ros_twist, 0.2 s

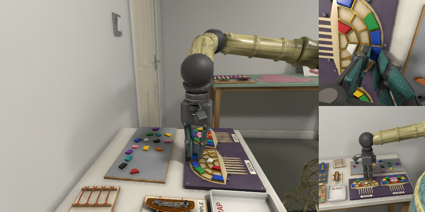R 670 225 48, 0 0 -100, 98 -19 0, 17. Camera 689 742 338, 16 -94 -29, -99 -15 -4

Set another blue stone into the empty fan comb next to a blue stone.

twist: {linear: {x: 0.001, y: -0.002, z: -0.027}, angular: {x: 0.00, y: 0.00, z: 0.00}}
gripper: {position: 0.014}
